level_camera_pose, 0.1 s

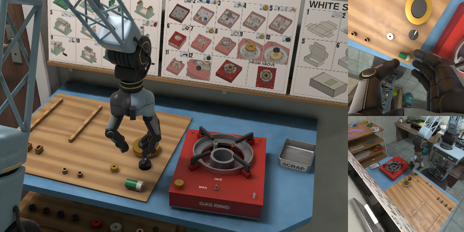R -105 718 961, 0 100 -1, 100 0 9, 33, tips 0 -29 175, 30 26 178, 0 27 178, -30 27 178. Camera 857, 0 55 84, 100 0 0
R474679490500600499600500509033t500500500i500500500m500500500r500500500

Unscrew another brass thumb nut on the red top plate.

R480680486500600499593499463033m500501500
